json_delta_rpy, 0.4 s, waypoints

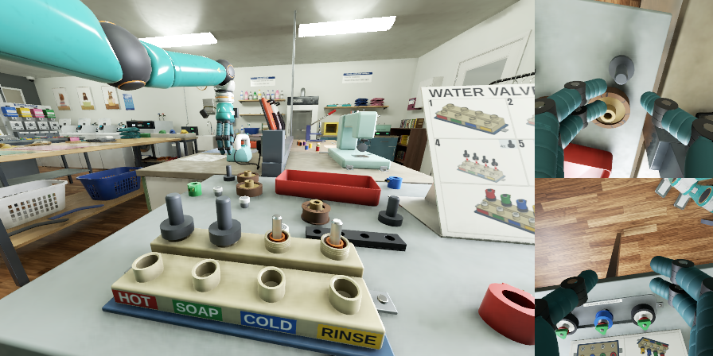R 361 -292 242, 1 0 -100, -52 86 0, 49, tips 0 -34 146, 12 33 147, -12 33 147. L 497 612 110, 1 0 -100, 74 68 0, 31, tips 0 25 145, 12 -24 147, -12 -24 146. Base. Camera 172 68 186, 66 70 -28, 73 -68 0

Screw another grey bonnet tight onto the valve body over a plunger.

{"right": {"position": {"x": -0.2, "y": 0.3, "z": 0.2}, "grip": 0.40, "thumb": {"thumb_x": 0.0, "thumb_y": -1.1, "thumb_z": -0.1}, "index": {"index_x": 0.0, "index_y": 0.4, "index_z": 0.0}, "middle": {"middle_x": 0.0, "middle_y": 0.4, "middle_z": 0.0}}, "left": {"position": {"x": -2.4, "y": 1.4, "z": -51.6}, "thumb": {"thumb_x": 0.0, "thumb_y": 1.0, "thumb_z": -0.3}, "index": {"index_x": 0.0, "index_y": 0.0, "index_z": 0.2}, "middle": {"middle_x": 0.0, "middle_y": -0.4, "middle_z": 0.1}}}
